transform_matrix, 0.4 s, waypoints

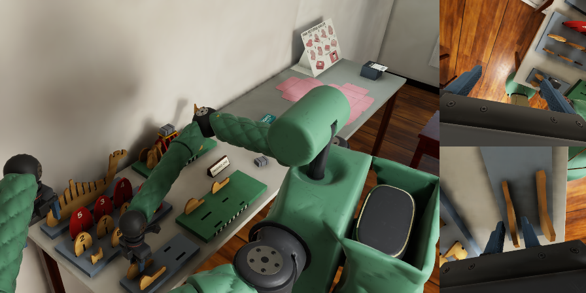R 580 87 67, 0 0 -100, -98 19 0, 30. L 719 309 382, 0 0 -100, 0 -100 0, 110. Base. Camera -80 812 1296, 36 -72 -59, -88 -47 4
right matrix: -0.194 -0.981 -0.001 0.580 -0.981 0.194 -0.004 0.087 0.004 0.001 -1.000 0.067; gripper: 0.030
left matrix: 1.000 0.000 -0.002 0.719 0.000 -1.000 0.000 0.309 -0.002 0.000 -1.000 0.382; gripper: 0.110
base: 0.000 0.000 0.000

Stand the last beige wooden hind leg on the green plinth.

right matrix: -0.194 -0.981 0.001 0.580 -0.981 0.194 -0.004 0.087 0.004 -0.002 -1.000 0.064; gripper: 0.000
left matrix: 1.000 0.000 -0.002 0.718 0.000 -1.000 0.001 0.309 -0.002 -0.001 -1.000 0.382
